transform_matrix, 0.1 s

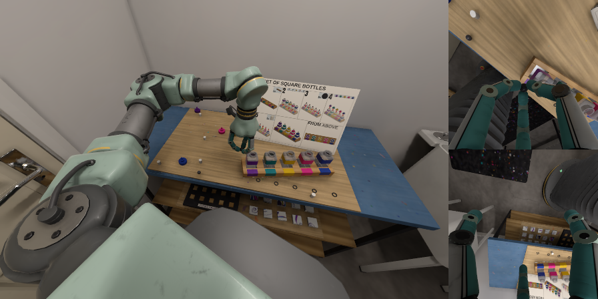R 335 -420 278, 0 0 -100, 0 100 0, 142, tips 0 -82 147, 71 41 147, -71 41 147. L 456 195 155, -1 0 -100, 100 8 -1, 10, tips 0 15 146, 11 -6 146, -11 -6 146. Base. Head 32 47. Camera 92 42 568, 57 37 -73, 54 -84 0
right matrix: -1.000 0.002 -0.002 0.335 0.002 1.000 0.001 -0.420 0.002 0.001 -1.000 0.278; gripper: 0.142; thumb: 0.000 -0.082 0.147; index: 0.071 0.041 0.147; middle: -0.071 0.041 0.147
left matrix: -0.081 0.997 -0.007 0.456 0.997 0.081 0.002 0.195 0.002 -0.007 -1.000 0.155; gripper: 0.010; thumb: 0.000 0.015 0.146; index: 0.011 -0.006 0.146; middle: -0.011 -0.006 0.146
base: 0.000 0.000 0.000
head: 0.565 0.820

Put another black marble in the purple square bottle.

right matrix: -1.000 0.002 -0.001 0.334 0.002 1.000 0.002 -0.421 0.001 0.002 -1.000 0.278
left matrix: -0.029 1.000 -0.008 0.488 1.000 0.029 0.003 0.158 0.004 -0.008 -1.000 0.149; gripper: 0.000; thumb: 0.000 0.006 0.141; index: -0.001 0.000 0.139; middle: 0.001 0.000 0.139
